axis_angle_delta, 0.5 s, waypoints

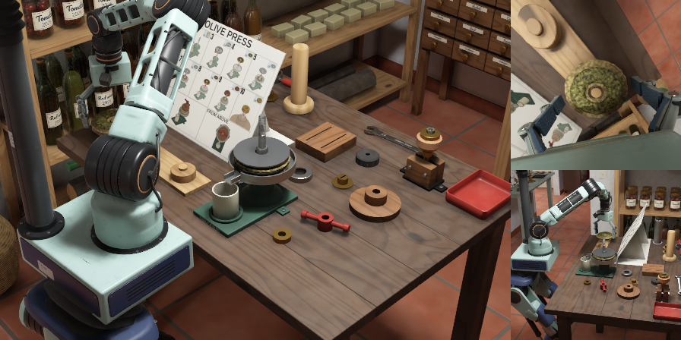R 349 456 37, 0 1 -100, -86 50 1, 138. Base. Camera -675 -991 1059, 61 57 -56, 68 -73 0

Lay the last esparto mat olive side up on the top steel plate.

position: 0.0 0.0 0.0; gripper: 10.9
base: 0.0 0.0 0.0
